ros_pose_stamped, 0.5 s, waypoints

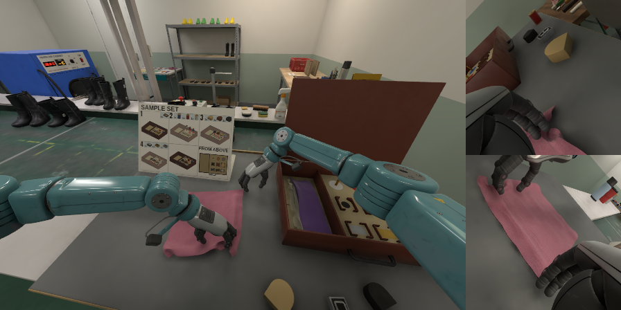R 570 -82 24, 0 0 -100, -22 98 0, 43, tips 15 18 124, 21 76 125, 4 76 125. L 369 52 18, 0 0 -100, 5 100 0, 51, tips 15 -13 124, 21 -79 126, 4 -80 125. Base. Head 0 37. Camera 161 0 490, 80 0 -60, 0 -100 0
right_pose: {position: {x: 0.5699, y: -0.0817, z: 0.0237}, orientation: {x: 0.110, y: -0.994, z: -0.001, w: 0.001}}
right_gripper: {position: 0.0427}
right_thumb: {thumb_x: 0.0147, thumb_y: 0.0181, thumb_z: 0.1243}
right_index: {index_x: 0.0210, index_y: 0.0757, index_z: 0.1253}
right_middle: {middle_x: 0.0039, middle_y: 0.0759, middle_z: 0.1254}
left_pose: {position: {x: 0.3691, y: 0.0521, z: 0.0181}, orientation: {x: -0.027, y: -1.000, z: -0.001, w: 0.002}}
left_gripper: {position: 0.0509}
left_thumb: {thumb_x: 0.0151, thumb_y: -0.0134, thumb_z: 0.1245}
left_index: {index_x: 0.0213, index_y: -0.0792, index_z: 0.1260}
left_middle: {middle_x: 0.0041, middle_y: -0.0796, middle_z: 0.1253}
base: {forward: 0.0000, left: 0.0000, turn_left: 0.000}
head: {pan: 0.001, tilt: 0.649}

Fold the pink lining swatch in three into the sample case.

right_pose: {position: {x: 0.5621, y: -0.0533, z: 0.0541}, orientation: {x: 0.053, y: -0.999, z: 0.000, w: 0.000}}
right_gripper: {position: 0.0474}
right_thumb: {thumb_x: 0.0147, thumb_y: 0.0159, thumb_z: 0.1243}
right_index: {index_x: 0.0210, index_y: 0.0777, index_z: 0.1252}
right_middle: {middle_x: 0.0038, middle_y: 0.0783, middle_z: 0.1254}
left_pose: {position: {x: 0.3694, y: 0.0523, z: 0.0175}, orientation: {x: -0.031, y: -1.000, z: -0.002, w: 0.000}}
left_gripper: {position: 0.0508}
left_thumb: {thumb_x: 0.0152, thumb_y: -0.0137, thumb_z: 0.1245}
left_index: {index_x: 0.0210, index_y: -0.0797, index_z: 0.1256}
left_middle: {middle_x: 0.0041, middle_y: -0.0794, middle_z: 0.1253}
base: {forward: 0.0001, left: -0.0001, turn_left: 0.000}
head: {pan: 0.003, tilt: 0.648}
